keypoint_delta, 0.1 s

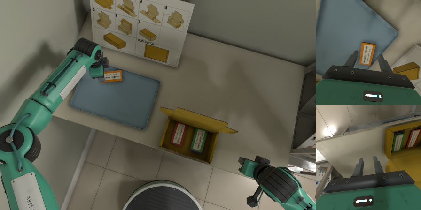R 331 835 -28, -2 96 26, -95 -10 29, 30. L -237 911 352, 1 100 1, -11 0 99, 63. Base. Camera 1798, 1 98 22, 100 -1 0

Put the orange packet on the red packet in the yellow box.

R500500500 L504509498 B500500500
